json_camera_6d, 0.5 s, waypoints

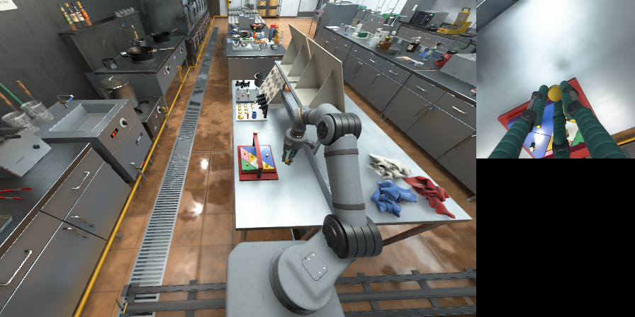R 280 11 900, 2 64 77, 26 74 -62, 26. Base. Camera 1636, 0 -66 -75
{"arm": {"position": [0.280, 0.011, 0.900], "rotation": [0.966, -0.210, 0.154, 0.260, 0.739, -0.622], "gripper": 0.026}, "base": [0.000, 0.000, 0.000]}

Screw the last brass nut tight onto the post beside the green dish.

{"arm": {"position": [0.152, -0.004, 0.847], "rotation": [0.657, -0.577, 0.485, 0.754, 0.503, -0.423], "gripper": 0.014}, "base": [0.000, 0.000, 0.000]}
